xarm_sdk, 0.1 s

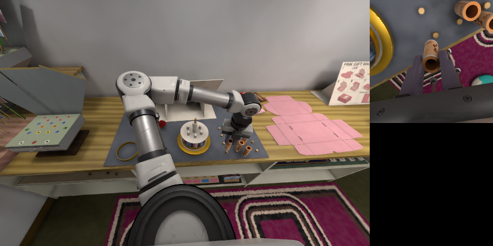R 562 -235 122, 0 0 -100, -30 -95 0, 23. Base. Head -3 48. Camera 249 -5 614, 67 -3 -74, -5 -100 0
arm.set_servo_cartesian([562.4, -235.1, 121.6, -180.0, -0.1, -17.4])
arm.set_gripper_position(175)
base.move(0.0, 0.0, 0.0)
head.move(-3.0, 48.0)

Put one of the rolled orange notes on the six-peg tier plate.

arm.set_servo_cartesian([588.2, -204.4, 152.2, -180.0, -0.1, -17.5])
arm.set_gripper_position(162)
